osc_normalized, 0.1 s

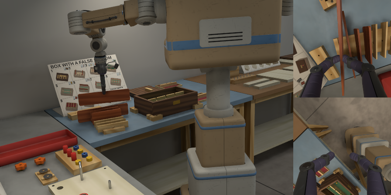R 291 -236 1073, 0 -1 -100, -99 16 0, 34, tips 0 -25 146, 0 25 147. L 293 511 961, 1 0 -100, -99 -15 -1, 0, tips 0 6 145, 0 -9 146. Base. Camera -1376 326 1381, 96 -2 -27, -4 -100 -7

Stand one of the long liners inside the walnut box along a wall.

[0.000, 0.000, 0.000, 0.000, 0.000, 0.000, 0.46, 0.000, 0.000, 0.000, 0.000, 0.000, 0.000, -0.025, -0.099, 0.019, 0.005, -0.006, -0.229, 1.00, 0.000, 0.000, 0.000, 0.000, 0.000, 0.000, 0.000, 0.000, 0.000]
